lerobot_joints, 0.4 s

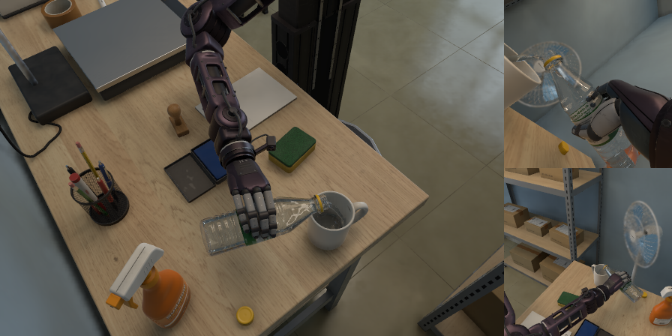R joints -41 49 41 98 -51 -1 101, 387 -578 1016, 69 -35 -64, 64 -11 76, 49, tips 15 12 104, 16 75 106, 3 72 105, -11 71 102, -23 71 92. Torso joints 737. Camera 614 -729 1601, -47 29 -83, 59 80 -6
{"j1.pos": -40.9, "j2.pos": 48.7, "j3.pos": 40.6, "j4.pos": 97.5, "j5.pos": -50.6, "j6.pos": -1.2, "j7.pos": 101.2, "grip.pos": 60, "thumb_x.pos": 14.7, "thumb_y.pos": 12.0, "thumb_z.pos": 104.4, "index_x.pos": 16.4, "index_y.pos": 75.1, "index_z.pos": 105.8, "middle_x.pos": 3.1, "middle_y.pos": 71.6, "middle_z.pos": 105.3, "ring_x.pos": -10.9, "ring_y.pos": 71.0, "ring_z.pos": 102.0, "little_x.pos": -23.2, "little_y.pos": 71.1, "little_z.pos": 91.7, "t1.pos": 737.1}

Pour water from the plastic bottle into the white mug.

{"j1.pos": -42.6, "j2.pos": 49.9, "j3.pos": 41.0, "j4.pos": 98.5, "j5.pos": -51.1, "j6.pos": -2.8, "j7.pos": 100.2, "grip.pos": 42, "thumb_x.pos": 16.8, "thumb_y.pos": 55.7, "thumb_z.pos": 86.5, "index_x.pos": 16.6, "index_y.pos": 56.8, "index_z.pos": 105.5, "middle_x.pos": 3.9, "middle_y.pos": 52.9, "middle_z.pos": 101.3, "ring_x.pos": -10.7, "ring_y.pos": 65.5, "ring_z.pos": 101.9, "little_x.pos": -23.1, "little_y.pos": 69.8, "little_z.pos": 91.9, "t1.pos": 737.2}
